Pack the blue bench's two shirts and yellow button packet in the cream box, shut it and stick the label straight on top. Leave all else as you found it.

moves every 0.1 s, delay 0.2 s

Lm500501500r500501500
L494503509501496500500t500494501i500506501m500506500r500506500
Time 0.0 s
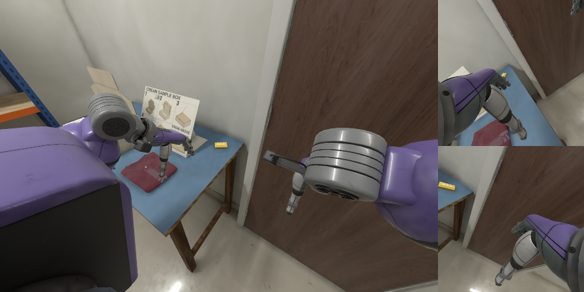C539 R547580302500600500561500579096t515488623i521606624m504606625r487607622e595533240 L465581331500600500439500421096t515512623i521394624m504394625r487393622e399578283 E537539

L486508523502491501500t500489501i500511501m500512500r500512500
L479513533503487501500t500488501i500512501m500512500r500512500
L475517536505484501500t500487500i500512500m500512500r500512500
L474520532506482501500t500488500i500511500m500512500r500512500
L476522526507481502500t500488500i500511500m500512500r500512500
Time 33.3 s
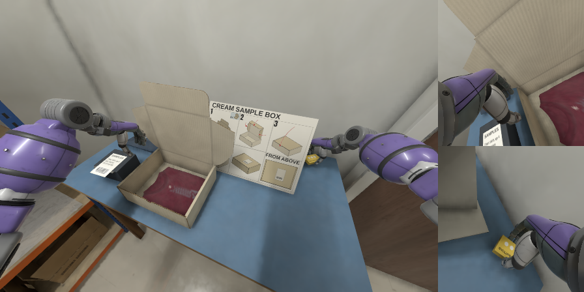C541 R607618365505600503472499596040t515518624i521573626m504572626r487571622e606557268 L420590352501600502469502405046t515484625i521423626m504423625r488422622e397571262 E494541

R490483446504503504500
R488484445504503504500
R488486445504504504500
R488486446504504504500t499518496i500491498
R488486447504503504500
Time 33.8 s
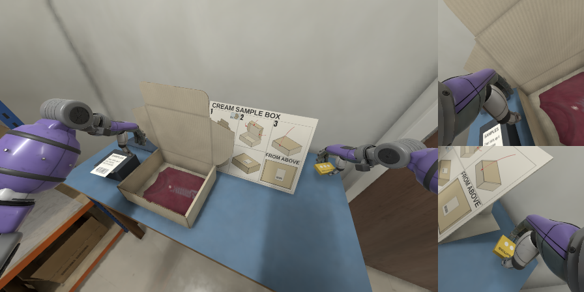C541 R602609341502599510478490597040t515518624i521573626m504572626r487571622e620541246 L420590352501600502469502405046t515484625i521423626m504423625r488422622e397571262 E494541

R489487451503503503500
R490489460503502503500
R494494476
hold
hold
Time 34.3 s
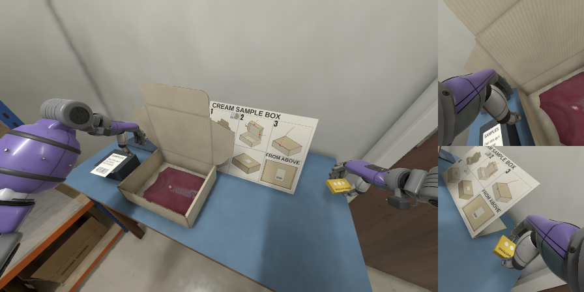C541 R597602317498598518484482597040t514518624i521572625m504572626r487572622e622519227 L421590352501600502469502405046t515484625i521423626m504423625r488422622e397571262 E494541

hold
hold
B500502499
B500505498
B501508497
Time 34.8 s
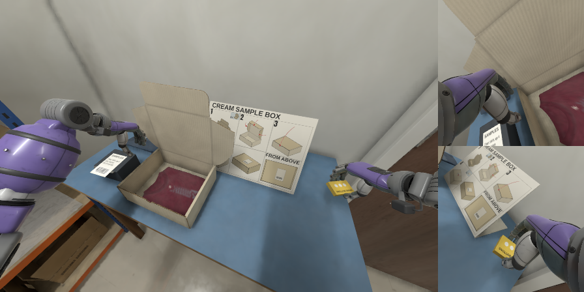C541 R596602316497598517484483597040t514518624i521572625m504572626r487572622e621518225 L420590352501600502469502405046t515484625i521423626m504423625r488422622e397571262 E494541

B502512495
B502515493
R499500500 B503519492
B503522491
B504525489
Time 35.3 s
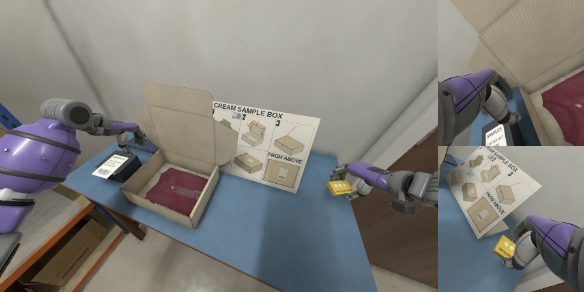C541 R596603316497598517484483597040t514518624i521572625m504572626r487572622e621518225 L420590352501600502469502405046t515484625i521423626m504423625r488422622e397571262 E494541

B504527488
B505530487
B505532487
B505534485
B506536484
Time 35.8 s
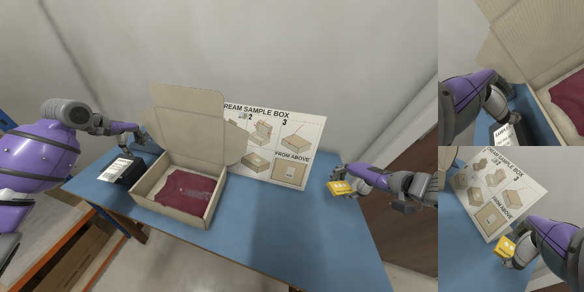C541 R596603316497598517484482597040t514518624i521572625m504572626r487572622e621518225 L420590352501600502469502405046t515484625i521423626m504423625r488422622e397571262 E494541

B506538484
B506539484
B506539483
B506539482
B506539483
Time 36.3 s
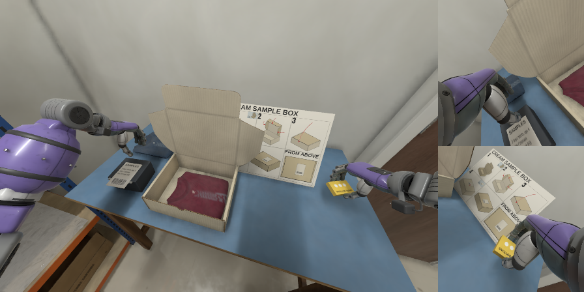C541 R596602316497598517484482597040t514518624i521572625m504572626r487572622e624518226 L420590352501600502469502405046t515484625i521423626m504423625r488422622e399571262 E494541

B507540483
B507540483
B506539483
B506538484
B505536485
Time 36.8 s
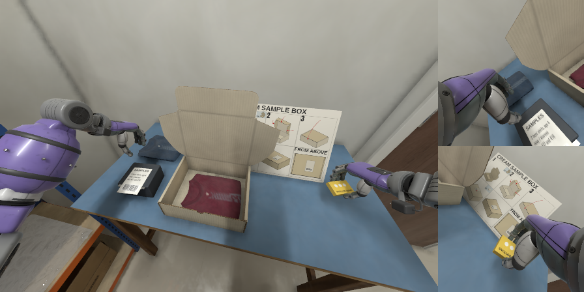C541 R597602316497598517484483597040t514518624i521572625m504572626r487572622e624518226 L421590352501600501469502405046t515484625i521423626m504423625r488422622e399571262 E494541

B505535485
B505532486
B505530487
B504528488
B504525489
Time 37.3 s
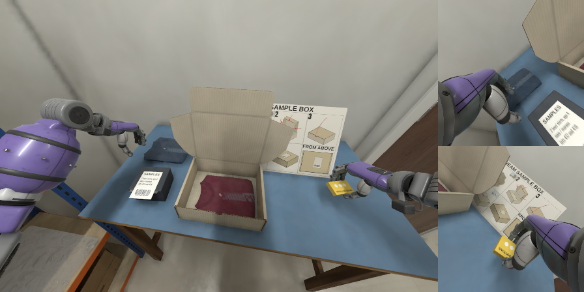C541 R597602316497598517484482597040t514518624i521572625m504572626r487572622e622518225 L421590352501600502469502405046t515484625i521423626m504423625r488422622e397571262 E494541

B504522490
B503519492
B502516494
B502513495
B501509496
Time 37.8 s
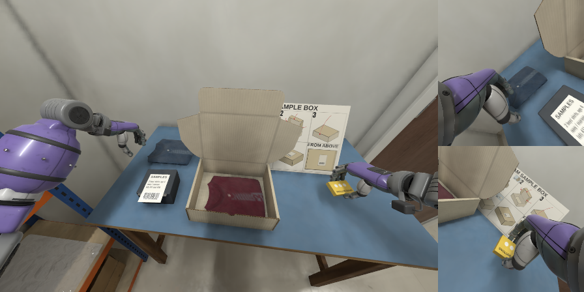C541 R597602316497598517484483597040t514518624i521572625m504572626r487572622e623518225 L421590352501600501469502405046t515484625i521423626m504423625r488422622e398571262 E494541

B501506497
Rt501518496i499492498r501497499
hold
hold
hold
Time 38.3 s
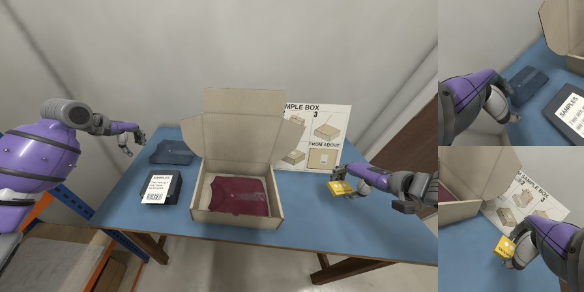C541 R597602316497598517484483597040t515518624i521573625m504572626r488571622e622518225 L421590352501600502469502405046t515484625i521423626m504423625r488422622e397571262 E494541

hold
L507510506505500498500
L514520513510500497500
L520528517514500496500
L522529519516500495500
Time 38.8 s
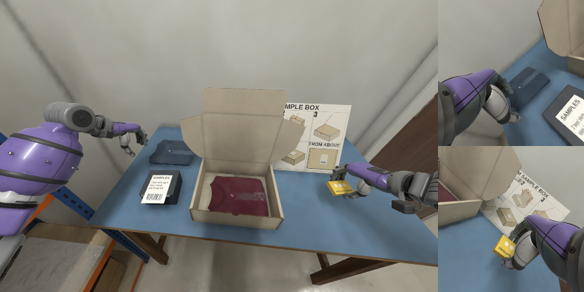C541 R597602316497598517484483597040t515518624i521573625m504572626r488571622e622518225 L424594355503600508469509405046t515484625i521423626m504423625r488422622e399575261 E494541

L523533519517501494500
L523533519517501495500
L520528517515500496500
L516522514512500496500
L509513508507500498500
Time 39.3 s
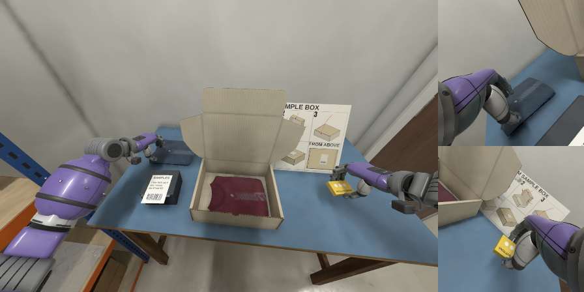C541 R596602316497598517484483597040t515518624i521573625m504572626r488571622e622518225 L434608365512594533470535411046t515484625i521423626m504423625r488422622e406585257 E494541

hold
hold
hold
L499513501
Rt499518497m501494498r500498499 L499526502
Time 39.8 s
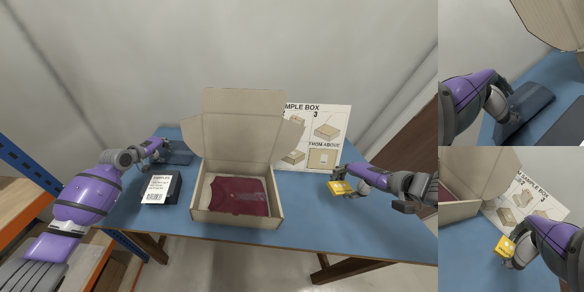C541 R597602316497598517484483597040t515518624i521573625m504572626r488571622e622518225 L438613368514590541471544415046t515484625i521423626m504423625r488422622e411589256 E494541

L499530501
L499526502
L501518508500501500500
L502508514501501499500
L501497515503500499500
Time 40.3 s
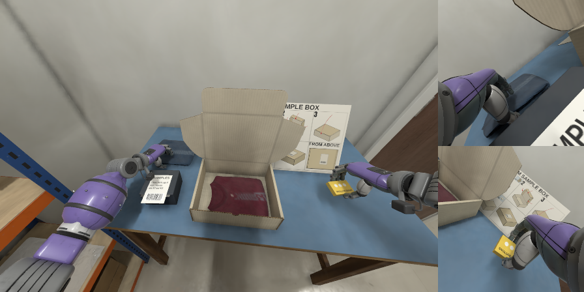C541 R596602316497598517484483597040t514518624i521573625m504572625r488572621e622518225 L438625370514590541470544415046t515484625i521423626m504423625r488422622e413590257 E494541

L501491512506500498500
L501483509510500497500
L500478506513500496500
L500478507515500495500
L500480511514500495500
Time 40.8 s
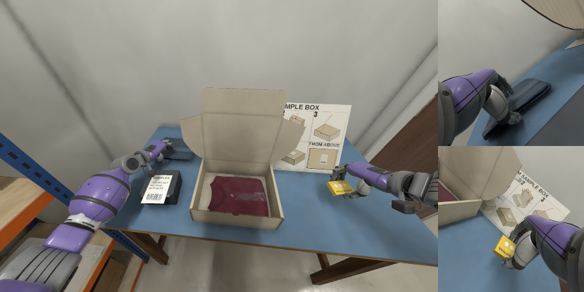C541 R596602316497598517484483597040t514518624i521573625m504572625r488572621e622518225 L438619376519583553472556422047t515484625i521423626m504423625r488422622e414589259 E494541

L500482515513500495500
Rr500499500 L501485517512500496500
L502492519508499498500
L503499519
L503505516496500501500
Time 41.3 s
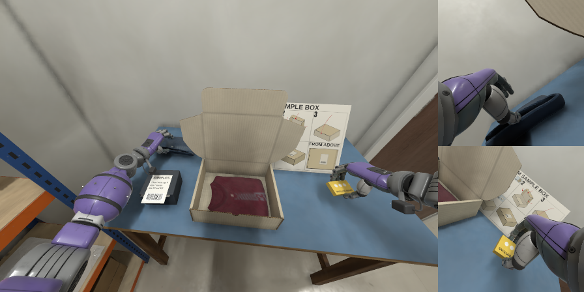C541 R597602316497598517484483597040t514518624i521573625m504572625r488572621e622518225 L439610383524569568478573435046t515484625i521423626m504423625r488422622e418589261 E494541

L502509511492500503500
L500509507494500503500t501502500
Lt500503500
hold
hold
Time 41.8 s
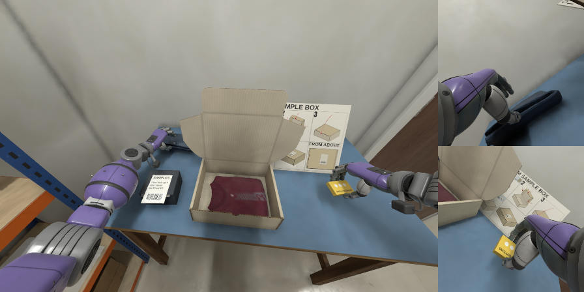C541 R597602316497598517484483597040t514518624i521573625m504572625r488572621e622518225 L440613389522574564476568431046t515484624i521423626m504423625r488422622e423584270 E494541

hold
hold
Rt501518496i501492499 L500501500497500500500t500495500i500506500m500505500r500505500
L500503499495500501500
L500503499493500502500t500495500i500506500m500505500r500506500
L500505500492500503500t500495500i500507500m500505500r500506500
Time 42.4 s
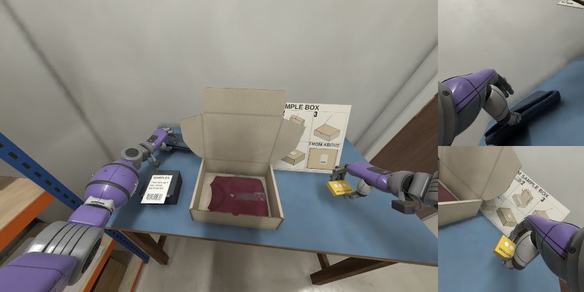C541 R596602316497598517484483597040t514518624i521573625m504573625r488572622e622518225 L440613389522575562475566429042t515483624i521426626m504425625r488424622e421583270 E494541

L499505500491500503500i500507500m500505500r500506500e490487506
L499506499491500503500t500496500i500507500m500505500r500506500
L499506499491500503500t500501500i500507500m500505500r500506500
L500506500491500503500i500507500m500505500r500506500
L499506500491500504500i500507499m500505500r500506500
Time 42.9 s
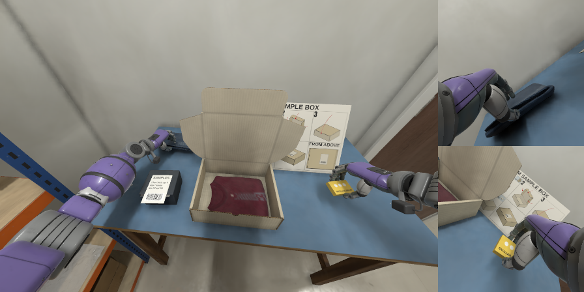C541 R597602316497598517484483597040t515519624i522573625m504573625r488573622e622518225 L440616388518585550472553420027t515477625i521436626m504433625r488434622e417578273 E494541

L500506500490500504500i500507499m500505500r500506500
L500506500490500503500i500506500m500505500r500506500
L501505500492500502500i500505500m500505500r500506500
L500504499493500502500i500504500m500505500r500506499
Rt502518497 L500501500495500502500m500505500r500505499
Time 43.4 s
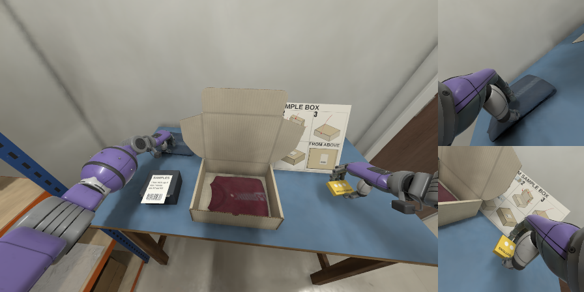C541 R597602316497598517484483597040t515519624i522573625m504573625r488573622e622518225 L439620388513592536470538413021t515479625i521446626m504440625r488442622e419574277 E494541

L501485502497500502500m500505500
L501469504t500494499i500502499m500501499
L500456504501500500500t501484497i500506497m500502498
L501452502502500499500t500492500i500499500m500502500
L499448499503499499500t500495501i500497501
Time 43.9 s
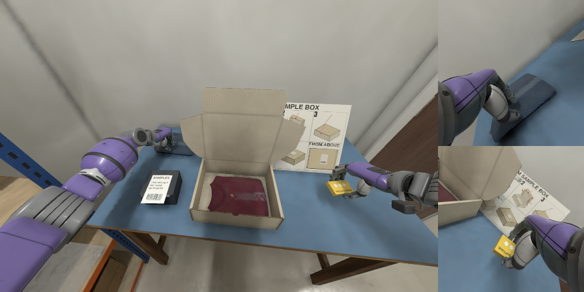C541 R596602316497598517484483597040t516519624i522573626m504573625r488572622e622518225 L439612388510595529469531410012t515476624i521451625m504447625r488449621e417569280 E494541

L498446496504499498500t499498501
L496445493505499498500t500495500e479488493
L496445492506499498500t500494500e480487493
L496451492506499498500t500495500
L497461494504499498500t500495500
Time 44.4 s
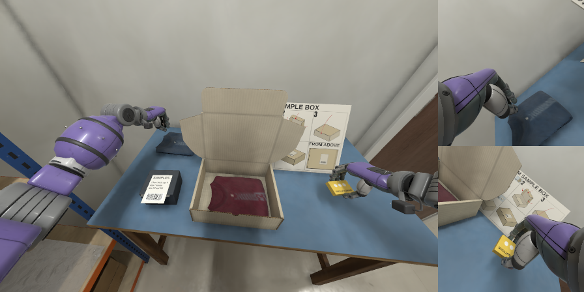C541 R596602316497598517484483597040t516519624i522573626m504573625r488572622e622518225 L438584387512592537471538412001t515465624i521450625m504449625r488449621e407563277 E494541

L498477497502499499500t500495500
L500491499t500495500
Lt501491497i500506498m500503499
Lt502481492i499512495m501506497
L499503499t502485493i499511496m500504498
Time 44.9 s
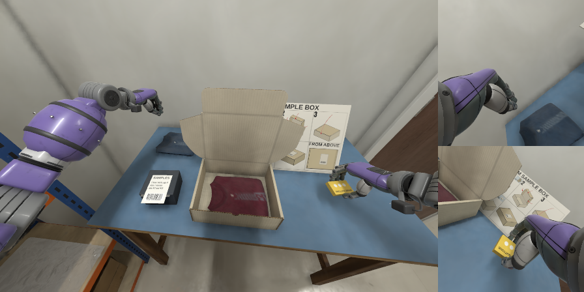C541 R596603316497598517484483597040t516519624i522573626m504573625r488572622e622518225 L437570385513590542474543414000t515459625i521448626m504449625r488449621e405560277 E494541

L494512492t501495497i499502499m500495500r499493501
Rt500517496i499490498 L488524485500501500500t500515501i501485501m500484502r499485501
L483533479t500523502i501476501m499472503r500476501
L481537476500502499500t500526501i500479500m500481500r501482500
L480538475i499486499m500488499r500488499
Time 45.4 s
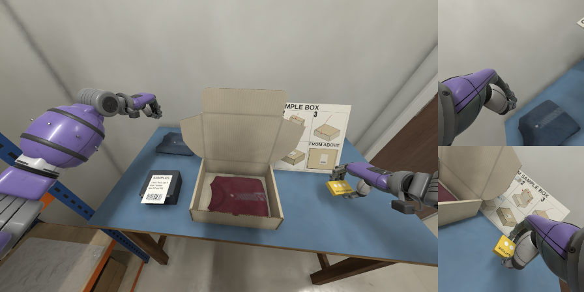C541 R596603316497598517484482597040t516519624i521573625m504573625r488572622e622518225 L434577381513590541473543414007t515463624i522442626m504441626r487438622e400565270 E494541

L480539474500502500500t500507500m500495499r500495499
L480540474500502500500
L481538476500502500500
L484533478
L487527482
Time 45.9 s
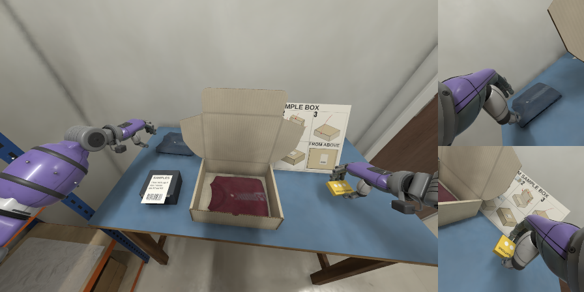C541 R596603316497598517484482597040t515518624i521573625m504573625r488572622e622518225 L424595369514590542470544415047t515484625i521422626m504423625r487422621e393571257 E494541

L492515490500501500500
hold
L500501500
hold
B501499499
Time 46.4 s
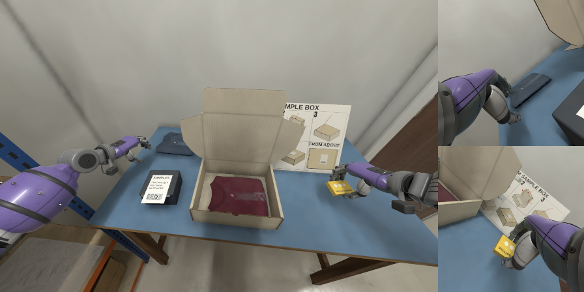C541 R597602316497598517484483597040t515518624i521573625m504573625r488572622e622518225 L419606361515590542469544416047t515484625i521422626m504422625r488422621e390573249 E494541

B508494493
B521487481
B532479471
B535476468
Rt499517497 B529480474
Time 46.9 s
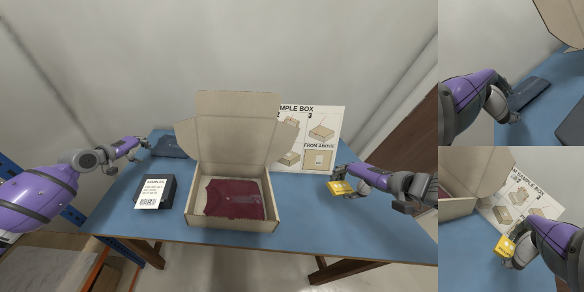C541 R597602316498598518484482597040t515518624i521573625m504573625r488572622e622519226 L419606362515590542469544416047t515484625i521422626m504422625r488422621e390573250 E494541

B516490486
hold
hold
hold
hold
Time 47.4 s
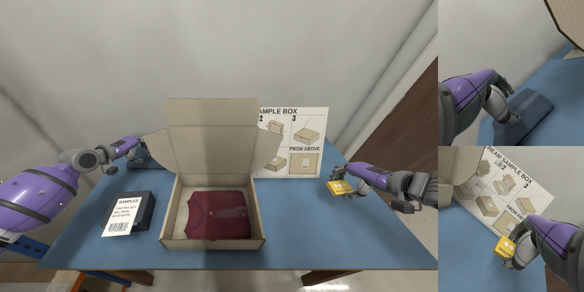C541 R597602316497598517484482597040t514518624i521573625m504573625r488572622e622519225 L419607361515590541469544416047t515484625i521422626m504422625r488422621e390573249 E494541

hold
hold
hold
hold
L496512491500501500500
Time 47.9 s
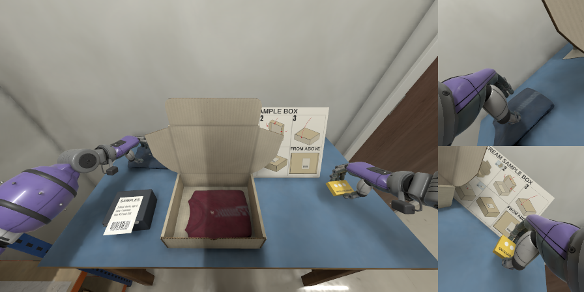C541 R597602316497598517484482597040t514518624i521573625m504573625r488572622e622518225 L419606361515590541469544416047t515484625i521422626m504422625r488422621e390573249 E494541

L493524483500502500500
Rt501518497i500491499m499493498 L493532486
L495534495
L499533503
L500527507
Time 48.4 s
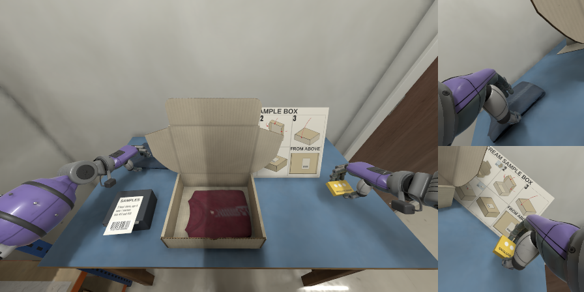C541 R597602316497598517484482597040t514518624i521573626m504573625r488572622e622519225 L416617357516590541467544416047t515484625i521422626m504422625r488422621e389575245 E494541

L501516513
L501505518
L501503520
L501502520t500502500
L500496515504500499500
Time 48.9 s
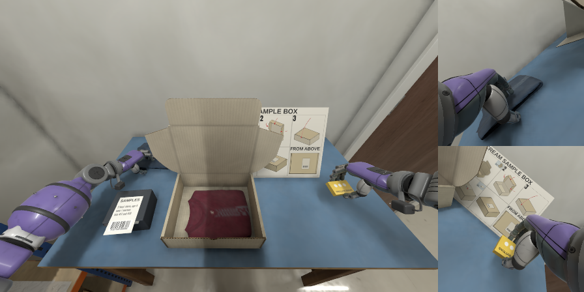C541 R596603316497598517484482597040t514518624i521573626m503573625r488572622e622519225 L416625364516590541467544416045t516483625i521422626m504422625r488422621e397580252 E494541

L500489510509500497500
L499483506513500495500t499501500
L500479504516500494500
L499479505517500494500
L498480508518500494500t500499500
